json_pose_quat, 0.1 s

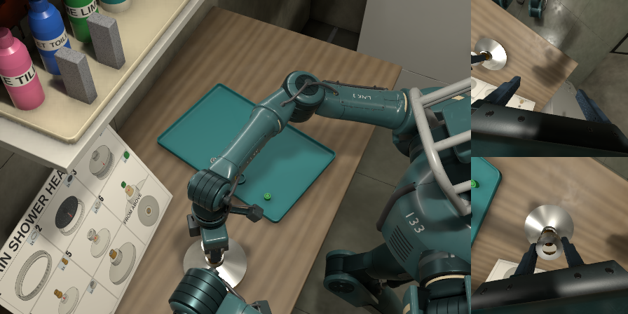R 498 69 105, 1 0 -100, -30 96 0, 47. L 471 332 261, 0 0 -100, 0 100 0, 110. Base. Camera 382 638 1221, 7 -58 -81, -99 -10 -1
{"right": {"position": [0.498, 0.069, 0.105], "rotation": [0.003, -0.149, 0.989, -0.001], "gripper": 0.047}, "left": {"position": [0.471, 0.332, 0.261], "rotation": [0.000, 0.000, 1.000, 0.000], "gripper": 0.110}, "base": [0.000, 0.000, 0.000]}

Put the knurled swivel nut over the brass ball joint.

{"right": {"position": [0.497, 0.068, 0.103], "gripper": 0.037}}
